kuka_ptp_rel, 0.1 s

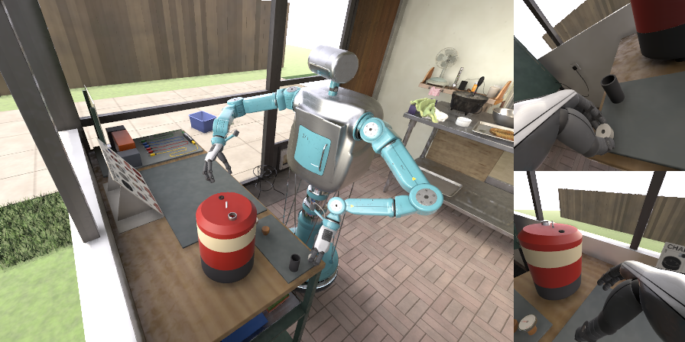R joints 76 44 -75 96 72 -44 53, 559 -101 222, -10 54 -84, 98 18 0, 80, tips 15 -1 125, 21 94 125, 4 94 125. L joints 28 67 -66 123 7 -70 115, 392 324 26, 13 -16 -98, -78 -63 0, 25, tips 16 -25 125, 21 -66 126, 5 -66 126. Torso joints 349. Base. Camera 971 702 832, -50 -67 -55, -82 58 5

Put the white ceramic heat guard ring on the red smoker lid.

R: GRIP(79.3)
L: GRIP(8.8)
L: SET_thumb({thumb_x 0.9, thumb_y -5.3, thumb_z -1.1})
L: SET_index({index_x 0.1, index_y 3.1, index_z -0.1})
L: SET_middle({middle_x 0.0, middle_y 1.3, middle_z 0.7})
